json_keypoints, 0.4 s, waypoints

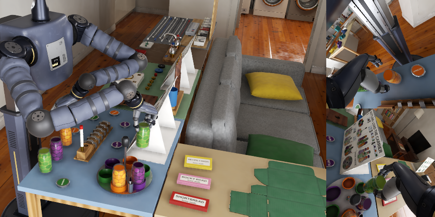R 561 -72 245, 0 -1 -100, 45 89 -1, 44, tips 15 17 124, 23 76 125, 6 76 125, -10 42 56, -22 42 51. L 150 -12 144, 0 0 -100, 93 37 0, 68, tips 15 -5 125, 24 -88 125, 6 -88 126, -10 -41 66, -21 -39 59. Base. Camera 1057 -1274 1034, -29 83 -48, 93 36 7
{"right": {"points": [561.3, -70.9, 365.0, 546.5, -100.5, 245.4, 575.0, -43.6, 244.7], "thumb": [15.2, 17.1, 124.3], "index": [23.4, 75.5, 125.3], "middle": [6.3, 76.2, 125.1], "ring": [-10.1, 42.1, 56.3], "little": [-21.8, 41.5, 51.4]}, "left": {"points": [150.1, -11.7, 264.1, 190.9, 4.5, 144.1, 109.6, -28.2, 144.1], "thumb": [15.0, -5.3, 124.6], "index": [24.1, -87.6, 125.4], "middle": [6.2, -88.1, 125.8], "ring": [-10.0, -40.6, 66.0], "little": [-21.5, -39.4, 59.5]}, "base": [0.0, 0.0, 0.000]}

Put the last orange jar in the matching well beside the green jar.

{"right": {"points": [565.4, -63.9, 265.9, 554.3, -86.1, 146.0, 575.9, -42.2, 145.8], "thumb": [16.1, 31.7, 122.0], "index": [22.6, 67.8, 124.2], "middle": [6.2, 68.3, 123.1], "ring": [-10.6, 41.7, 56.7], "little": [-21.3, 41.1, 51.8]}, "left": {"points": [146.4, -10.8, 253.2, 187.6, 5.0, 133.3, 105.7, -26.9, 133.1], "thumb": [15.1, -5.3, 124.7], "index": [24.1, -87.7, 125.4], "middle": [6.2, -88.5, 125.8], "little": [-21.0, -39.5, 59.3]}}
